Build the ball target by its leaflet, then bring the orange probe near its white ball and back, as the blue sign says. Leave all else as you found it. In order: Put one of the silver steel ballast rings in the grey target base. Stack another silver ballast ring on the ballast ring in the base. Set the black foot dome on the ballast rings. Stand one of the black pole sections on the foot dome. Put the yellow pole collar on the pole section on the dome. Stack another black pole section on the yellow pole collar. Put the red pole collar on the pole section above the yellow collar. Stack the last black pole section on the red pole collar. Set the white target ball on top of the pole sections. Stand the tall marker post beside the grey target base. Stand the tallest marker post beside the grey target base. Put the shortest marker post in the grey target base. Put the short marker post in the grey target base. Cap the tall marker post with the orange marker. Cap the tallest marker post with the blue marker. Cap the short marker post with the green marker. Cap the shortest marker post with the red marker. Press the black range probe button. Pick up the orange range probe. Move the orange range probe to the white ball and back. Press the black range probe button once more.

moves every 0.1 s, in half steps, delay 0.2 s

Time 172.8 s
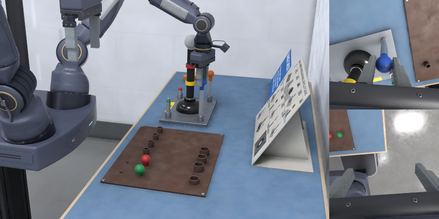C521 R455562497500600500476500403110e387524530 L535635662500600500444500417028e468542684

hold
L498502500
L498506500
L498508500
L496508500500500500524
hold
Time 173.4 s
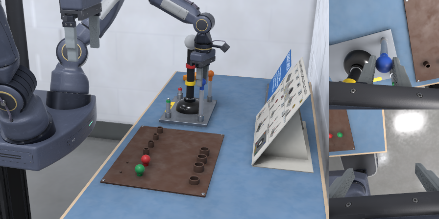C521 R455562497500600500476500403110e387524530 L535636662500600500444500417028e468543684

L498500500
L498500500
hold
hold
hold
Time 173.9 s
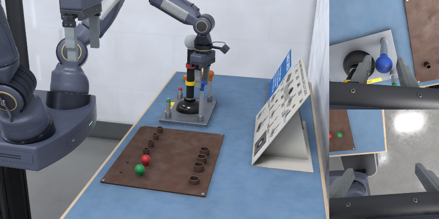C521 R455562497500600500476500403110e387524530 L535637662500600500444500417045e468543684

hold
L498486500
L498470500
L496446496
L493430490
L485434475
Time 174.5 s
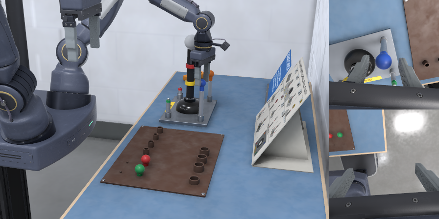C521 R455562497500600500476500403110e387524530 L535633662500600500444500417052e467542684

L476452461500502500500
L468474440
L460496425500502500500
L455516415500504500500
L453528411500506500500
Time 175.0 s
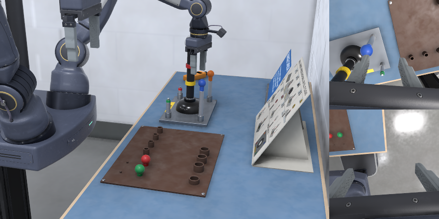C521 R455562497500600500476500403110e387524530 L529620651500600500443500418052e461536681

L453536411500506500500
L455540415500506500500
L453544415498506500500e526510472
L453544415498506500500
L455542417500506500500
